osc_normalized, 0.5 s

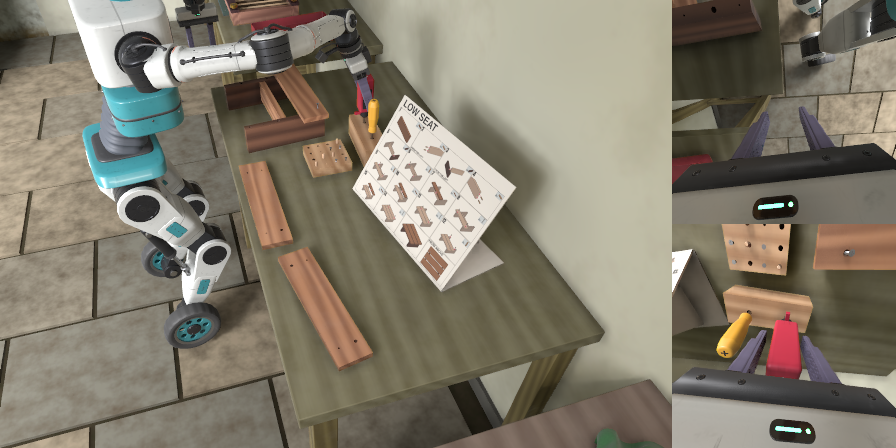R 637 -269 150, 30 -7 -95, 22 98 0, 64. L 298 281 117, 0 0 -100, -100 8 0, 56. Base. Camera -66 -1475 998, 32 64 -70, 90 -44 0

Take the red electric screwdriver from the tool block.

[0.001, -0.002, 0.018, 0.000, 0.000, 0.000, 0.56, 0.006, -0.022, 0.000, -0.031, 0.000, 0.000, 0.13, 0.000, 0.000, 0.000]
